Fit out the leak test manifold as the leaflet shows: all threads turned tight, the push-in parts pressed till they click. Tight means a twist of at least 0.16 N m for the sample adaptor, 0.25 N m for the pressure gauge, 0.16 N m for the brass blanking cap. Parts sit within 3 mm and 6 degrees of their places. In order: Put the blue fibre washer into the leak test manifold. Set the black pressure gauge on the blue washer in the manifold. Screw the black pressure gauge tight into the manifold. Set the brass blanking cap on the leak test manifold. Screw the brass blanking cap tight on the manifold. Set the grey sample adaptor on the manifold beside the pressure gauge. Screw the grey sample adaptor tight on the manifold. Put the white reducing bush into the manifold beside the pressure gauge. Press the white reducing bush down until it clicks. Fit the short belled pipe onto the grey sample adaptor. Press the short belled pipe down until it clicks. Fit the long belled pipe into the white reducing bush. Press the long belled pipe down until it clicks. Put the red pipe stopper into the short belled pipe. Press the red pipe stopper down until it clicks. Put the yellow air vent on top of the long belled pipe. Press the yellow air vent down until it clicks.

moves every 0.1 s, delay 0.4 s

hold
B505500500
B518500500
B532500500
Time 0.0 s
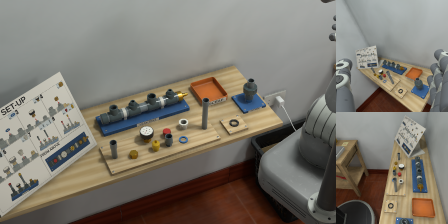C543 R631740604405507532532539586152t500408676i530590678m500590678r470590678e648660541

B539500500
B533500500
B518500500
hold
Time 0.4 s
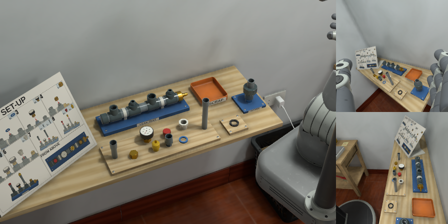C543 R625740611406507532532539586152t500408676i530590678m500590678r470590678e643660546

hold
hold
hold
hold
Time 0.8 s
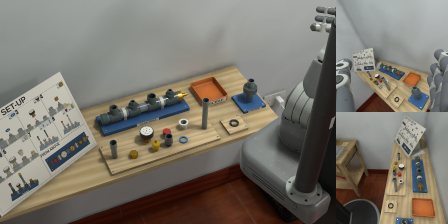C543 R620740617405507532532539586152t500408676i530590678m500590678r470590678e637660554

hold
hold
hold
Ri500501500r500501500
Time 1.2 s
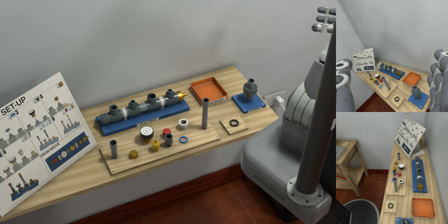C543 R620740616405507532532539586152t500408676i530590678m500590678r470590678e637660553

Ri500508497r500508497
Ri500517491r500517491
Ri500528483r500528483
hold
Ri500516489r500516489
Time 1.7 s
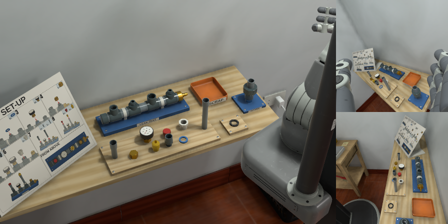C543 R620740616405507532532539586152t500408676i530591678m500590678r470591678e637660553

Ri500508493r500508493
hold
hold
R487500502498497497500t500506500m500494500
